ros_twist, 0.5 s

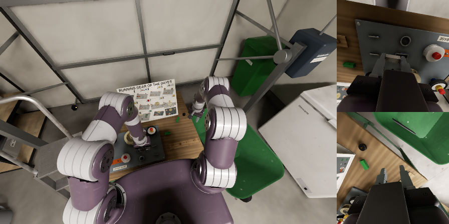R 447 -326 106, -1 0 -100, -65 -76 1, 38. L 330 58 78, 1 0 -100, 5 100 0, 41. Base. Camera 13 -20 894, 56 -14 -82, -25 -97 0

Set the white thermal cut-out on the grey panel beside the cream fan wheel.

right_twist: {linear: {x: 0.196, y: 0.056, z: -0.061}, angular: {x: 0.00, y: 0.00, z: 0.30}}
right_gripper: {position: 0.034}
left_twist: {linear: {x: 0.022, y: 0.051, z: -0.044}, angular: {x: 0.00, y: 0.00, z: 0.05}}
left_gripper: {position: 0.031}
cmd_vel: {linear: {x: 0.000, y: 0.000}, angular: {z: 0.000}}
